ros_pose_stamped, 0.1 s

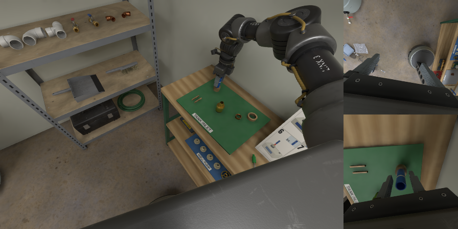R 632 -446 70, 0 1 -100, 48 -88 -1, 44. L 355 535 381, 0 0 -100, 0 -100 0, 110. Base. Camera 119 -21 643, 55 -17 -82, -30 -95 0
right_pose: {position: {x: 0.6318, y: -0.4464, z: 0.0697}, orientation: {x: -0.969, y: -0.248, z: -0.001, w: 0.004}}
right_gripper: {position: 0.0441}
left_pose: {position: {x: 0.3547, y: 0.5346, z: 0.3807}, orientation: {x: 1.000, y: 0.000, z: 0.000, w: 0.000}}
left_gripper: {position: 0.1100}
base: {forward: 0.0000, left: 0.0000, turn_left: 0.000}

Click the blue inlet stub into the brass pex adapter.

right_pose: {position: {x: 0.6319, y: -0.4464, z: 0.0697}, orientation: {x: -0.969, y: -0.248, z: -0.001, w: 0.004}}
right_gripper: {position: 0.0131}
left_pose: {position: {x: 0.3545, y: 0.5347, z: 0.3807}, orientation: {x: 1.000, y: 0.000, z: 0.000, w: 0.000}}
